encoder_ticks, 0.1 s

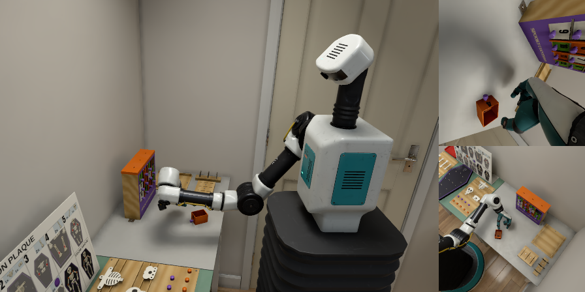R joints 28 2 70 -35 -108 10, 419 -356 72, -73 -26 -63, 63 -62 -47, 32, tips 15 15 125, 15 79 125, 6 44 75, -10 40 66, -21 39 60. Torso joints 395. Base. Camera 391 795 831, -7 -92 -39, -100 5 5
2368,2076,2849,1644,824,2166,32,15,15,125,15,79,125,6,44,75,-10,40,66,-21,39,60,395,0,0,2048

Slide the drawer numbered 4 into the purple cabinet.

2340,2036,2841,1516,820,2336,32,14,15,124,15,79,125,6,43,74,-10,41,66,-21,40,60,395,0,0,2048
